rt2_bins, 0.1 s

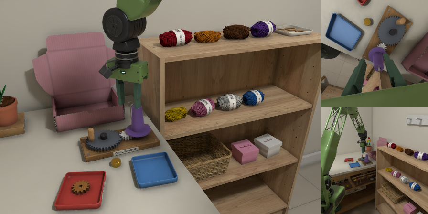R 768 -113 152, 0 0 -100, 100 -9 0, 44. Base. Camera 408 573 531, 32 -84 -45, -94 -35 -1

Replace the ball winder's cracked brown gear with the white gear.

0 129 137 120 128 128 157 147 128 128 128
